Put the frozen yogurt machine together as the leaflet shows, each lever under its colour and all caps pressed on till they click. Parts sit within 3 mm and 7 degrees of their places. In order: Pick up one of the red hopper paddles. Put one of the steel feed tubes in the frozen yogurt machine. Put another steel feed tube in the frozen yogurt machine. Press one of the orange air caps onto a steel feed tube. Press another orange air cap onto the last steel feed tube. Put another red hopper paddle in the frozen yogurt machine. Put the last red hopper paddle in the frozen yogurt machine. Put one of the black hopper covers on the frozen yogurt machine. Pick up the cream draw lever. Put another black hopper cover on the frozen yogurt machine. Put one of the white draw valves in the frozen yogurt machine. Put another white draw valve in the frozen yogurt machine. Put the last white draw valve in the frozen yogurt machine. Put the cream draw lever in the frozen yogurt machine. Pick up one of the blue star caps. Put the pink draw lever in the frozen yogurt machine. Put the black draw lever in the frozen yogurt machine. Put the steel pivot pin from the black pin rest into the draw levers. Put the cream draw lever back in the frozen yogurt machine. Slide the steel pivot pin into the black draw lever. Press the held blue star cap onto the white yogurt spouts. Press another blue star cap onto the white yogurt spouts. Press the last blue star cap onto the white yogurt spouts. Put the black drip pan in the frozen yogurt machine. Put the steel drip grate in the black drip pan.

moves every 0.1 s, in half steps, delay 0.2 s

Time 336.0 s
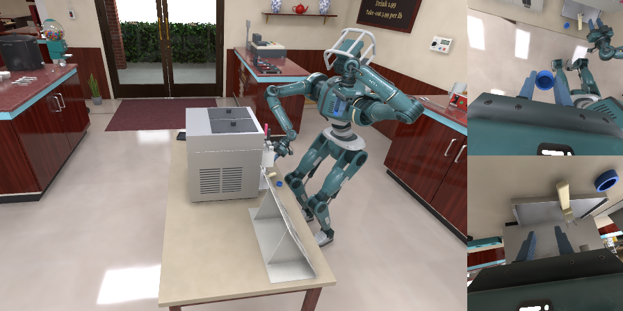C531 R559714584436564459552497415038e564632657 L621614538494600499485500599034e683597511

R509496484500494503500
hold
R500500500
hold
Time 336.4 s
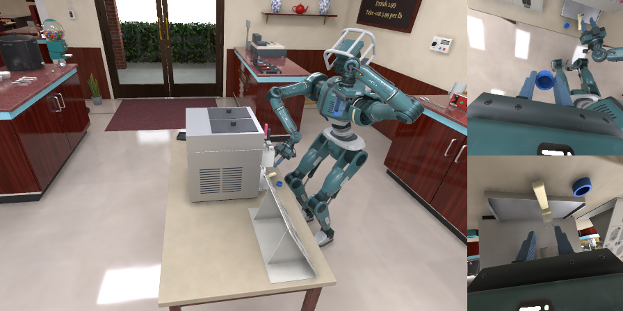C531 R562713578436562454559501419038e566632654 L621614538494600499485500599034e683597511

hold
R508512499
R515524497498498499500e502530504
R514534499e501544511
R507540501498498499500e503544508
